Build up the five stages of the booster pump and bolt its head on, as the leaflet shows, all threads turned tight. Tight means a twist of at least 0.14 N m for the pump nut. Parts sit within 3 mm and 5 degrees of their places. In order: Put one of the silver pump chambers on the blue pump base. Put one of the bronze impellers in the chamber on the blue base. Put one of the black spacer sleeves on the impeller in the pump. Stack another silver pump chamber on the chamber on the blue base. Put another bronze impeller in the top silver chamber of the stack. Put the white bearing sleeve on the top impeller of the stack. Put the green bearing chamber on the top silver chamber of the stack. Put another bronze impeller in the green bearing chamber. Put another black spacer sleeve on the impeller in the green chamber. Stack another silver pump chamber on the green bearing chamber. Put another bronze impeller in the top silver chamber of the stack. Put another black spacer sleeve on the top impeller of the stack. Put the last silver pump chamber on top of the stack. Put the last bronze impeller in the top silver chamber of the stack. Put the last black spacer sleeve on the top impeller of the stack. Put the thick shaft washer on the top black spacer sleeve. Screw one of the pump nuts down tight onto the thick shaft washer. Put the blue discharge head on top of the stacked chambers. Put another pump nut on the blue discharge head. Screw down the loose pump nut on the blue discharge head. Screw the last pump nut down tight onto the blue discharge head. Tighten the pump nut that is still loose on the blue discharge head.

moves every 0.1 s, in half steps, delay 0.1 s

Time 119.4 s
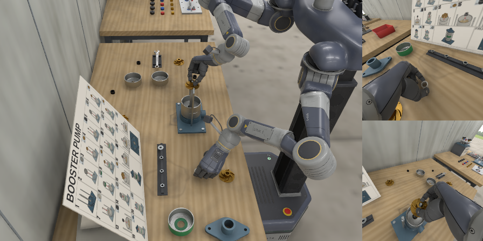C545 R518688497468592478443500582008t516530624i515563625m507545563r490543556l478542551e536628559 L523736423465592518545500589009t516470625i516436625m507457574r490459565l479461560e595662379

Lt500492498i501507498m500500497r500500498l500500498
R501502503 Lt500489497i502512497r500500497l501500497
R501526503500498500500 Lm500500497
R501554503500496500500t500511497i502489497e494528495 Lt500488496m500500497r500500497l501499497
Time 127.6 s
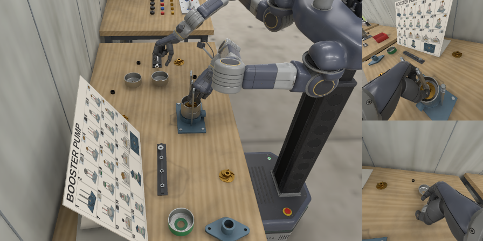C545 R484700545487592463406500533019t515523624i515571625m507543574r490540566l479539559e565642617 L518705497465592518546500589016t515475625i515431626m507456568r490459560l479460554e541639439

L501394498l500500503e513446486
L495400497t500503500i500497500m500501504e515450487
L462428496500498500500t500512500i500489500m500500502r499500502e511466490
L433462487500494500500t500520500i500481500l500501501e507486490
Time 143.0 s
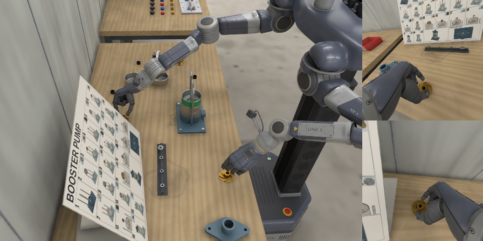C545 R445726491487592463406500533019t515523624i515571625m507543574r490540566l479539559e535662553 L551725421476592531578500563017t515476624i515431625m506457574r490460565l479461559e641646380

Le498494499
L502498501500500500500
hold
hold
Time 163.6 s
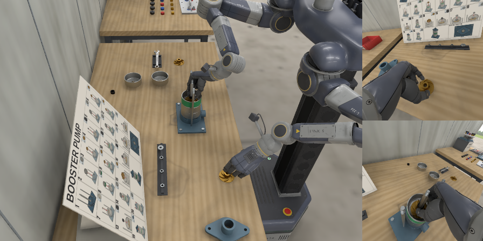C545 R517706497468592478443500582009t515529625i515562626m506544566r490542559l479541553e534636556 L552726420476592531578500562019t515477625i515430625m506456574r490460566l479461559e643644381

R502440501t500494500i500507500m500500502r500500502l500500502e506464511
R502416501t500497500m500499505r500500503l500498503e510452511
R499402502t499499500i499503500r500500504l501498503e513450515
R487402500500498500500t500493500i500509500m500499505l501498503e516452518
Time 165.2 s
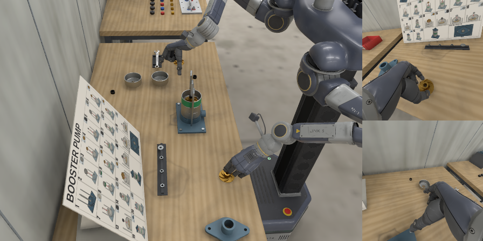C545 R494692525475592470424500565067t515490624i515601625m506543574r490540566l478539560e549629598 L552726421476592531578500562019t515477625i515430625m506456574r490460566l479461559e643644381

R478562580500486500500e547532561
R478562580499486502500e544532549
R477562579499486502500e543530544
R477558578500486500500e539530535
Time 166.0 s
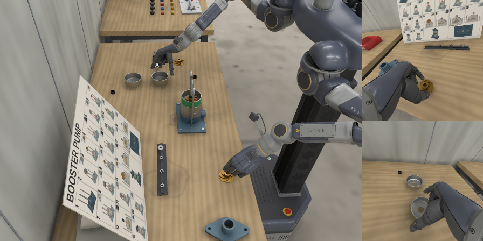C545 R483720559482592465411500546067t515490624i515601625m506543574r490540566l478539560e566642617 L552726421476592531578500562019t515477625i515430625m506456574r490460566l479461559e643644381

R499504506
hold
hold
hold
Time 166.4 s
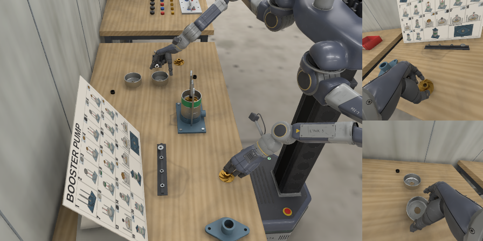C545 R482722562482592465411500545067t515490624i515601625m506543574r490540566l478539560e567643618 L552726421476592531578500562019t515477625i515430625m506456574r490460566l479461559e643644381

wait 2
R501498498
hold
R503498499
hold
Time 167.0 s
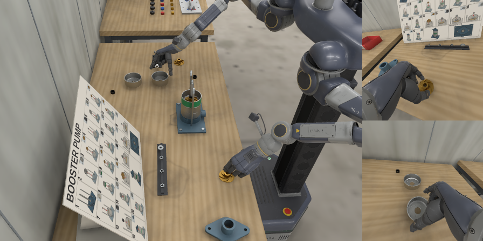C545 R482722562482592465411500545067t515490624i515601625m506543574r490540566l478539560e567643618 L552726421476592531578500562019t515477625i515430625m506456574r490460566l479461559e643644381

hold
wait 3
R499516502
R497532503500498500500
R497532503
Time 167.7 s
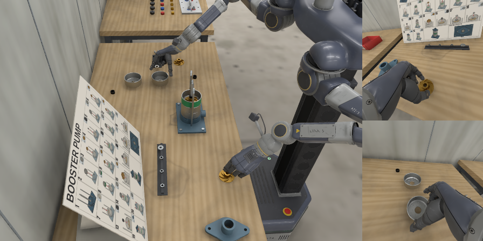C545 R482724562483592465411500545067t515490624i515601625m506543574r490540566l478539560e567644618 L552726421476592531578500562019t515477625i515430625m506456574r490460566l479461559e643644381

R499528502t500506501i500497500e492518494
R500526500i500497500
R503522499t500506501i500498500
R503512499t500504500i500505499
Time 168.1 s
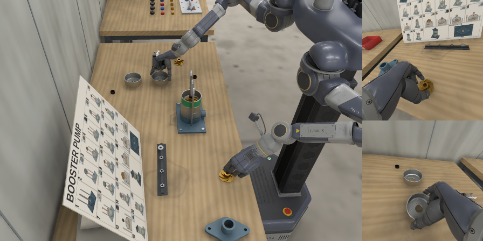C545 R481731562483592465410500544059t515496625i515596627m506543574r490540566l478539560e566649617 L552726421476592531578500562019t515477625i515430625m506456574r490460566l479461559e643644381

Rt499500500
R502502501t500507501i500497501m500500499r500500499l500500499
Rt500515502i500486503m500500497r500500497l501500497
Rt501523501i501479502
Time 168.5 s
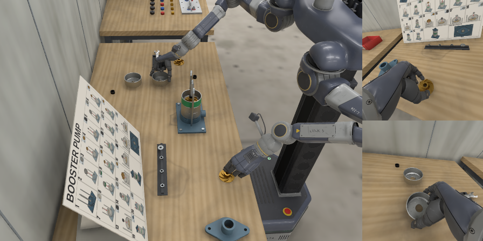C545 R481732562483592465410500545057t515498625i515597626m506543574r490540566l478539559e566651617 L552726421476592531578500562019t515477625i515430625m506456574r490460566l479461559e643644381

Rm500500497r500500497l501501497
R503494499t500523501m500500497r500500497l501501497
R503470497t501522501i500486501m500500497
R502442490500502500500m500500497r500500497l500500498e498452499
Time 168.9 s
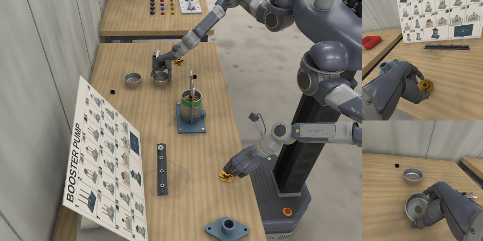C545 R481731562483592465410500545056t514497625i516592627m506543570r490540561l479540555e566651617 L552726421476592531578500562019t515477625i515430625m506456574r490460566l479461559e643644381

R506422468500506500500m500500497r500500497l500500498e487446490
R511412443500512500500e478454481
R512414431500516500500t503523501i500488501m500500497r499501497l500501498e466462469
R512420426500516500500e460462462
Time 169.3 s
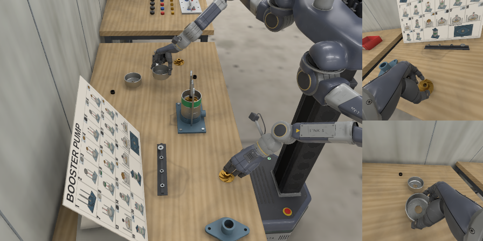C545 R483714554480592466414500550056t514496625i516592627m506543566r491540559l479540553e564641615 L552726421476592531578500562019t515477625i515430625m506456574r490460566l479461559e643644381

R512422426500516500500e457460454
R515424425500516500500m500501498r500501499l500501499e457460449
R521426426500516500500t501525501r500502499e460460444
R528430425500516500500e461462440
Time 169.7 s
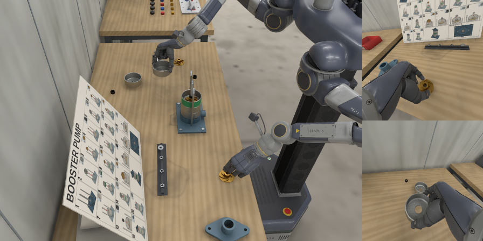C545 R485698537476592469421500561056t515496625i515592627m507544564r490541557l478541551e555632606 L552726421476592531578500562019t515477625i515430625m506456574r490460566l479461559e643644381

R540434424500516500500t501524501m500501499e463466437
R548440425498516499500e467468432
R556450427500516500500e469472428
R564456428500516500500e472474423
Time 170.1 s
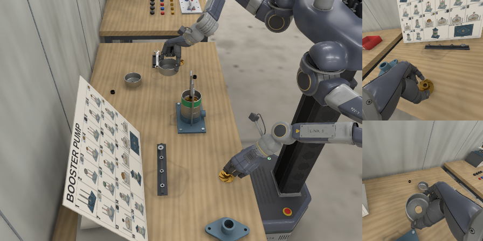C545 R494684521472592472429500571057t515497625i515592627m506545562r490543556l478541551e547624592 L552726421476592531578500562019t515477625i515430625m506456574r490460566l479461559e643644381

R571460432500516500500e475478420
R575466433500516500500e479482417
R573470437500514500500e481490416
R565474444500514500500e481504421
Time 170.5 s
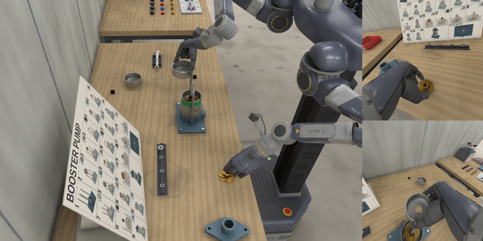C545 R509677505469592476438500579057t515497625i515592627m506545562r490543556l478541551e541619574 L552726420476592531578500562019t515477625i515430625m506456574r490460566l479461559e643644381

R547492460498512499500e486512439
R527512479498508499500e492514461
R511512494500504500500e495508482
hold
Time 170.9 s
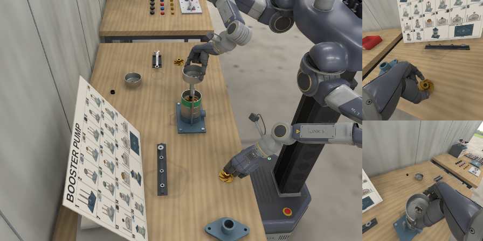C545 R518676497467592478445500583057t515497625i515592627m506545562r490543556l478541551e538621561 L552726420476592531578500562019t515477625i515430625m506456574r490460566l479461559e643644381

hold
hold
hold
hold
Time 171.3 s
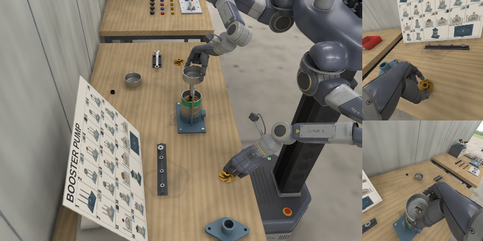C545 R518677497467592478445500583057t515497625i515592627m506545562r490543556l478541551e538621560 L552726421476592531578500562019t515477625i515430625m506456574r490460566l479461559e643644381

R503498503t501525501i500489501
hold
R503498503
hold
hold
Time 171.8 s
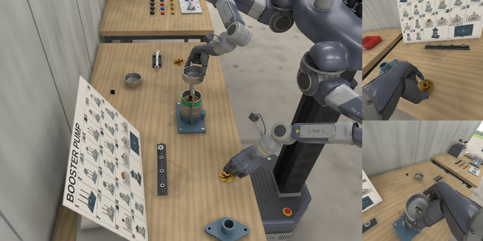C545 R518677497467592478445500583057t515497625i515592627m506545562r490543556l478541551e538621560 L552726420476592531578500562019t515477625i515430625m506456574r490460566l479461559e643644381

hold
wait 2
R499502506t502521502i500492501 L495516497
R498508510t502519502i500494501 L488532492500502500500t500495500i500504500
R498518508t502517502i500496501 L492536494t500494500
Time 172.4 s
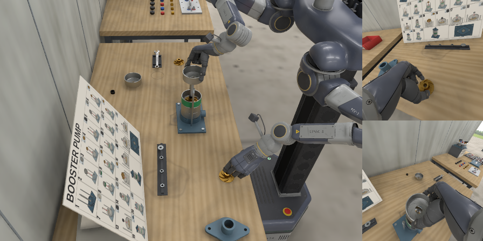C545 R517677498467592478445500583057t514497625i515592627m506545562r490543556l478541551e538621560 L551728420476592531578500562019t515477625i515430625m506456574r490460566l479461559e642646380

R500530504t501516502i500496501 L496530498t500494500i500505500
R503538503t501514501 L502516501t500495500i500505500
R504544502t501512501e494520495 Lt500495500i500505500
R503554503t500511501i501493501e493524492 Lt500501500i500501500
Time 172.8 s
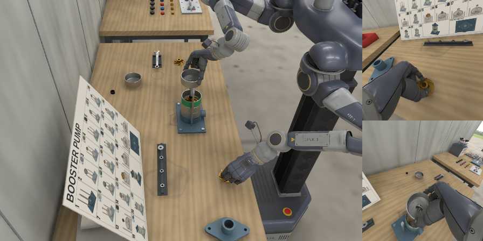C545 R517684498467592478445500583056t515500626i514596626m506545562r490543556l478541551e537625561 L550734419476592531579499561010t515471625i515435625m506457574r490460566l479461559e642652380

R501562503t500508500e491532491 Lt500496499i501505499m500500499r500500499
R501556503i501497500e493528492 Lt500492497i501509497m500500497r500500497l500500498
R502538501t500490498i500512497m500498512r500498510l501498509 Lt500488497i501511497l501500497
R504518502t499495498i499512497 Lt500489497m500500497r500500497
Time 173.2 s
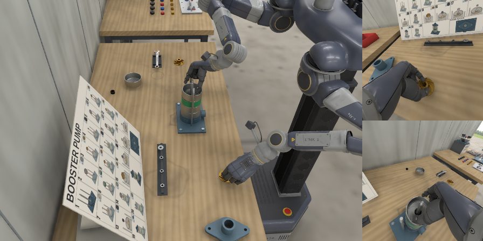C545 R517696498467592478445500583040t515510626i516585628m506545562r490543556l478541551e535631559 L550734419476592531579500561009t516470624i516436625m506456573r490460565l479461559e642652380

Rt499497499i499514497 Lt500489497i501511497m500500497r500500497l501499497
Rt499502499 Lt500489497i502511497m500500497r500500497
Rt499504500i500508498m500501501 Lm500500497r500500497l500500498
Rt499504500 Lm500500497r500500497l500500498
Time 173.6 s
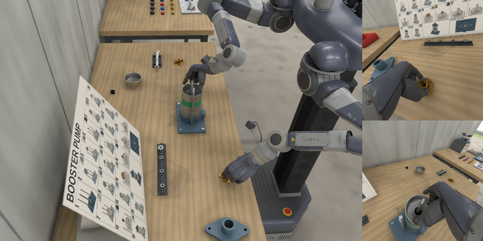C545 R517699499467592478445500583047t516509625i515599626m506543574r490541566l479539560e535632558 L550734419476592531579500561008t516470624i515437625m507456569r490460561l479460555e642652380

Rt499504500
Rt500503500 Lm500500497r500499497l500499498
hold
Rt500502500 Lm500500497l500499498
Rt500502500
Lm500499498r500499499l500499499
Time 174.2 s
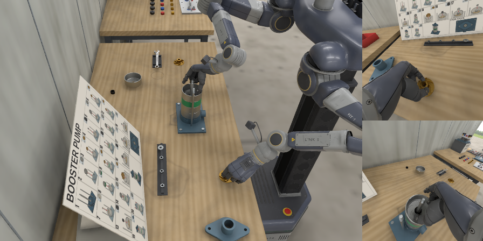C545 R517699498467592478445500583043t515514625i515602625m507543574r490541566l479539560e535632558 L550734419476592531579500561008t515469624i516437625m507456564r490459557l478459552e642652380

Rt500499500i500497501
Rt500504500i500493502m500500498r500500498l500500498
Rt500508499i500488503m500500497r500500497l500500497 Lr499498499
Rt500509499i500490502m500500497
R501498503t501507499i501492501m500500497r500500497l501500497
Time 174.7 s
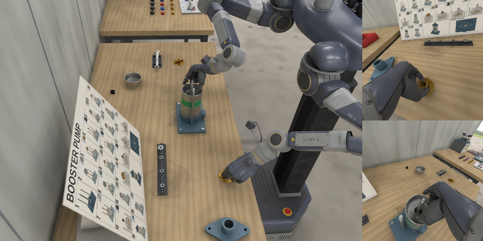C545 R517699498467592478445500583033t515520624i515593627m507544572r490541564l479539558e535632558 L550734419476592531579500561008t515469624i516437625m507455563r490458556l478458551e642652380

Rt500496501i500509498m500500503r500500503l500500502
Rt500499501i500507498
Ri500505498
Rt500503500r500500501
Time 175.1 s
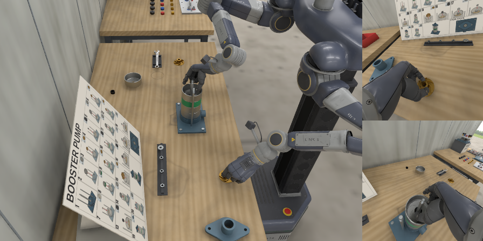C545 R517698498467592478445500583034t515521625i515596626m507543574r490540566l479539559e535632558 L550734419476592531579500561008t515469624i516437625m507455563r490457556l478458551e642652380

R501500503t500504500i500498499
Ri500497500
Ri500496500
Rt500502500i500495500
Rt500503500
Ri500496500
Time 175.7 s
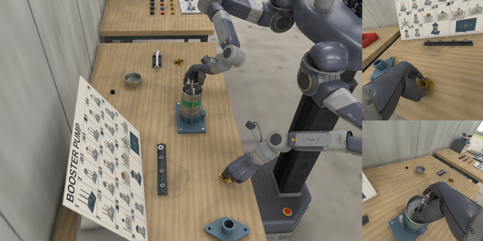C545 R517698498467592478445500583026t515525625i515590626m507543574r490540566l479539559e535632558 L550734419476592531579500561008t515469624i516437625m507455563r490457556l478458551e642652380

Rt500503500i500495500
Rt500503500
Rt500502499i500498500
Rt500506498i500494500m500500498r500500498l500500499
Rt501510497i500489500m500500497r500500497l501500497
Rt501510497m500500497r500500497
Rt501511497i501489500m500500497r500500497
Rt501512497m500500497r500500497l501500498
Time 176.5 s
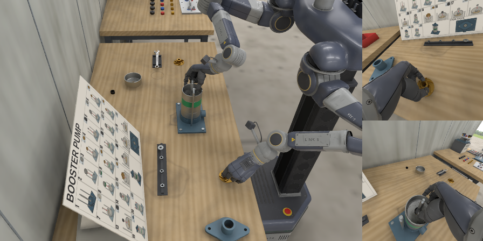C545 R517699498467592478445500583021t515528624i515585625m507543572r490540564l479539558e535632558 L550734419476592531579500561008t515469624i516437625m507455563r490457556l478458551e642652380

Rm500500497r500500497l500500498
Rt501511497m500500497r500500497l500500498
Rm500500497r500500497l500500498
Rm500500497l500501498
Rm500500497r500501497l500501498
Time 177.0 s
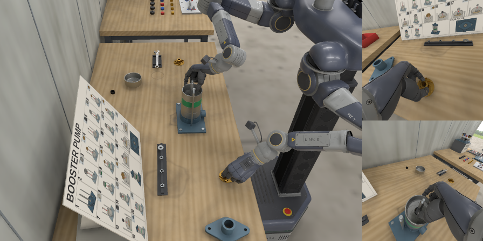C545 R517699498467592478445500583021t515528624i516585626m507543567r490540559l479540554e535632558 L550734419476592531579500561008t515469624i516437625m507455563r490457556l478458551e642652380

Rm500500497l500501498
Rm500501498
Rr499501499l500501499
Rm500501499l500501499
Rr500502499
hold
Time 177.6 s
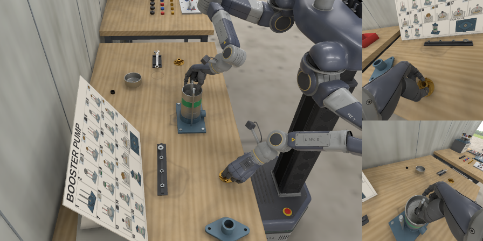C545 R517699498467592478445500583021t515528624i516585626m507545563r490542556l478542551e535632558 L550734419476592531579500561008t515469624i516437625m507455563r490457556l478458551e642652380

hold
hold
hold
Rr499500500
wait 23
Rt501510498
hold
hold
Rt501511497
hold
hold
hold
hold
hold
hold
Lt501490497
hold
hold
hold
hold
hold
hold
hold
hold
hold
hold
Rt501510498
hold
Rt501509498i500492500 L501496503
R502494501t501504499i500497500 L498474504
R503490499t500499500i500501500 L495446506t501493499i500508498
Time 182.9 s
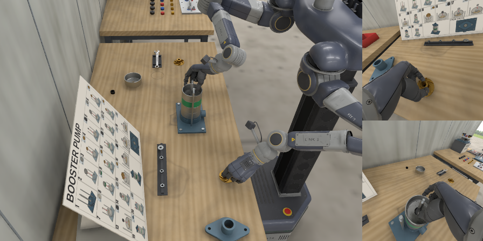C545 R517698498467592478445500583022t515528624i516585626m507545563r490543556l478542551e535632558 L550733419476592531579499562008t515469624i516437625m507455563r490457556l478458551e642652380

R503482499t500498500i500502500 L481424513500496500500t501494499i500507498
R503474499t500496500i500503500 L460416524500492500500t501493499i501508498m500500501r500500501e433434482
R502458501t500494500i500504500m500500501 L446416532500492500500t501491498i501509498e407440486
R499442502t500478500i500512500m500499505r500499502l500499501 L440420534500490500500t501490497i501510497e402446492
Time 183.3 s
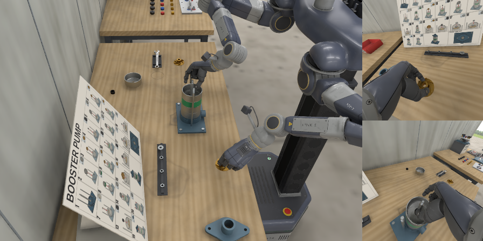C545 R517694498467592478445500583026t515526624i515588626m507545563r490543556l478542551e535631558 L543717422475592530576499564009t516470625i515437625m507455563r490457556l478458551e634640378

R487434509500496500500t500477500i500511500m500499506r500498506l501498505 L441420537499490502500t501489497i502511497e407450501
R468434521500492500500t500481500i500506500m500500506r500499505l500498504 L441420537499490502500m500500499r500500499e418476502
R444456536500488500500i500498500m500500506r501497505l501498504 L440422539500490500500e424512498
R421484547499484502500i500494500m500500505r501498504l501499505 L441422541500490500500e418522502
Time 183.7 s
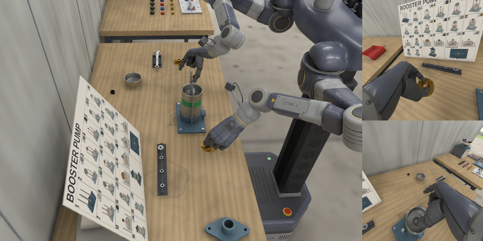C545 R512680500468592477441500581054t515503625i515599626m507544569r490541561l478540555e538623564 L530700430473592528571500570008t516470624i516437625m507455563r490457556l478458551e614630377

R410508551499480502500i500495500m500500504l501500504 L444426549500490500500e405516511
R410522551500478500500r500500502 L449428558500488500500e391520520
R416536549500478500500 L458436571500488500500e378530534
R424550546499480502500t500501500r499501502l500500501 L469446582499488502500e374514554
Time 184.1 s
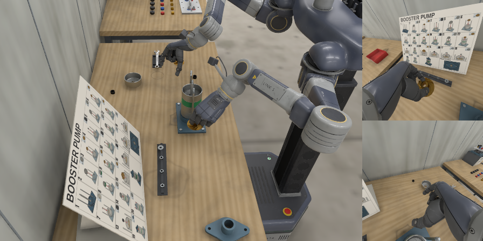C545 R492683511472592473430500571053t515501625i515593626m507544574r491539564l479539559e541624579 L518684441471592526565499576008t516470624i516437625m507455562r490457556l478458551e593634380

R427558543499480502500t500510500i500491500 L481458593499486502500e379484572
R430564542499480502500t500511500i500490500 L491470600500486500500e389468588
R431566541499480502500t500510500i500490500 L502482605500488500500e401472595
R431566541498480499500t500510500i500491500 L510490606500490500500e417462603
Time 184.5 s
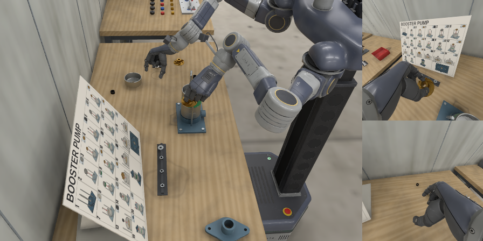C545 R477694519476592469421500561042t515508625i515586626m507544574r490540566l479539560e543633589 L513676458469592523558499581008t516470624i516437625m507455562r490457556l478458551e567632395

R429566540498480499500t500510500i500490500 L513496605500492500500e432458609
R431568539499480502500t500509500i500489500 L516498604499492502500e439476613
R432568537499480502500t500503500i500494500 L516498600500490500500e448494613
R430566538500480500500t500502500i500496500 L515500591500492500500e461502603
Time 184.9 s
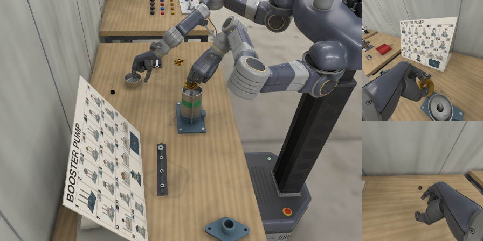C545 R459710529482592465411500546023t515520625i515573626m507544574r490540566l479539560e543643592 L516675484466592520551500586008t516470624i516437625m507455562r490457556l478458551e551625419

R430564536500480500500t500501499i500496499 L512510565500494500500e478498576
R434564533499480502500t500506499i500492498m500500499r500500498l500500498 L507522536500494500500e492490547
R446552526499484502500t500502500i500499500m499500500r501500500l501500500 L505516513e499490522
R461538517502488501500 L504506502e500496504
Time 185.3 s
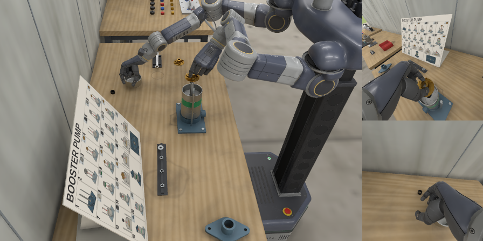C545 R444724538488592462405501533017t515523624i515567625m507544573r490540565l478539559e541654589 L518678497465592517546501589008t516470624i516437625m507455562r490457556l478458551e545624436

R479522508502494501500m500500501r500500501l500500501
hold
R503500497
hold
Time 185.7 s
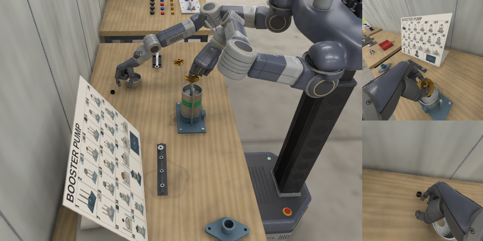C545 R440728539489592462404500529019t515523625i516570626m506544574r490540566l479539560e540661584 L518679497466592518546500589008t516470624i516437625m507455562r490457556l478458551e545623437

hold
hold
R503498497 L502498496
R504498495 L503498495
R504498495
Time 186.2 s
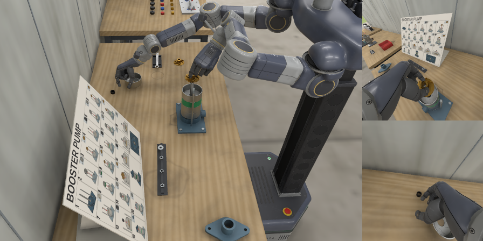C545 R440728539489592462404500529019t515523625i516570626m506544574r490540566l478539560e540661584 L517679497466592518546500589008t516470624i516437625m507455562r490457556l478458551e545623437

hold
hold
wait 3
L504506500
L504514500
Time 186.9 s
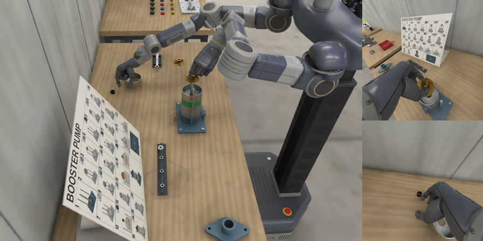C545 R440728539489592462404500529019t515523625i516570626m506544574r490540566l478539560e540661584 L518679497466592518546500589008t516470624i516437625m507455562r490457556l478458551e545623436

L503520499
L503522499
L503520499
L503520499
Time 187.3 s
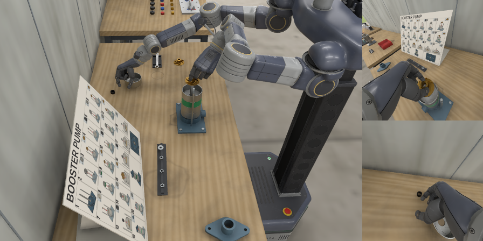C545 R440728539489592462404500529019t515523625i516570626m506544574r490540566l478539560e540661584 L518683497466592518546500589008t516470624i516437625m507455562r490457556l478458551e544626437

L503522499
L503520499
L503510499
hold
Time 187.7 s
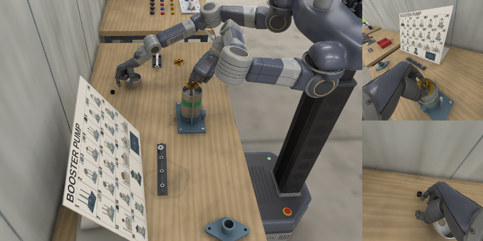C545 R440728539489592462404500529019t515523625i516570626m506544574r490540566l478539560e540661584 L518688497465592518546500589008t516470624i516437625m507455562r490457556l478458551e543629438

hold
L503526497501504498500e499508497
L503548497501506498500e496518498
L503558499501506498500e494526499
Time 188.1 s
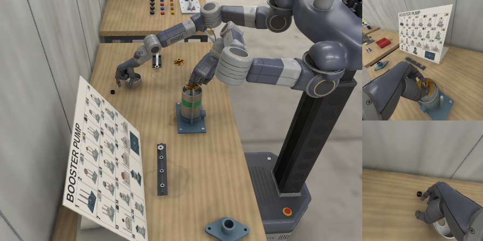C545 R440728539489592462404500529019t515523625i516570626m506544574r490540566l478539560e540661584 L518690497465592519548500588008t517470624i516437625m507455562r490457556l478458551e543629437

L501556498501506498500e495526497
L501544498
R503498499 L503532499498502499500
L503534499
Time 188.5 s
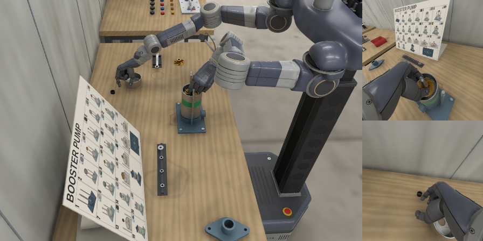C545 R440728539489592462404500529019t515523625i516570626m506544574r490540566l478539560e540661584 L518698497466592520551500586008t517470624i516437625m507455562r490457556l478458551e543633437

L503534499
L500522500t498489497
hold
hold
